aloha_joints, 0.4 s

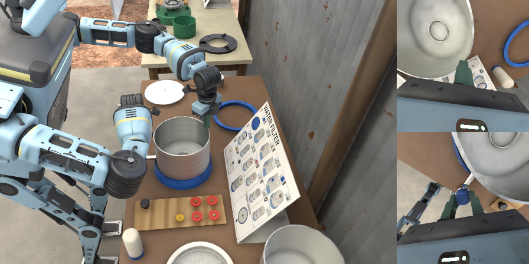R joints 89 17 -94 114 -114 89 50, 333 -11 127, -1 1 -100, 75 -66 -1, 31. L joints 105 6 -93 59 86 -83 7, 587 29 192, 0 1 -100, 72 69 1, 0. Torso joints 447. Base. Camera 517 -806 962, 3 72 -69, 100 -5 -1
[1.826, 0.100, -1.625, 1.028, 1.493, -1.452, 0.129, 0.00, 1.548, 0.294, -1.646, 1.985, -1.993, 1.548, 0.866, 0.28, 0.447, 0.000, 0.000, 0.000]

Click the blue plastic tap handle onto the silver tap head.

[1.818, 0.095, -1.627, 1.011, 1.490, -1.446, 0.119, 0.00, 1.528, 0.290, -1.664, 1.956, -2.018, 1.525, 0.850, 0.00, 0.446, 0.000, 0.000, 0.000]
